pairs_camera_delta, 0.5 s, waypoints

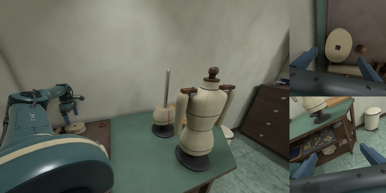R 428 426 71, -12 3 99, 99 5 12, 110. L -491 147 675, 0 92 39, 20 38 -90, 104. Base. Head 44 23. Camera 1228, 0 -92 -39

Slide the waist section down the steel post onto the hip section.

R: position x=+0 y=+0 z=+0 | L: position x=+0 y=+64 z=+28 rotation rx=+0.4 ry=+0.4 rz=+0.2 | base forward=+0 left=+0 turn_left=+0.0
